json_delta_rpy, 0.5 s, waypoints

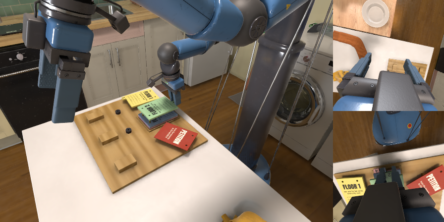R 332 -129 76, -17 0 -98, 1 100 0, 20. L 773 136 418, 38 -5 -92, -1 -100 5, 94. Base. Camera 789 473 612, -44 -65 -62, -82 57 -1

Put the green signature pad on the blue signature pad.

{"right": {"position": {"x": 0.3, "y": -0.1, "z": -10.7}, "rotation": {"roll": 0.0, "pitch": -0.1, "yaw": 0.0}, "grip": 0.00}, "left": {"position": {"x": 0.0, "y": 0.1, "z": 0.0}}, "base": {"forward": 0.1, "left": -0.1, "turn_left": 0.0}}
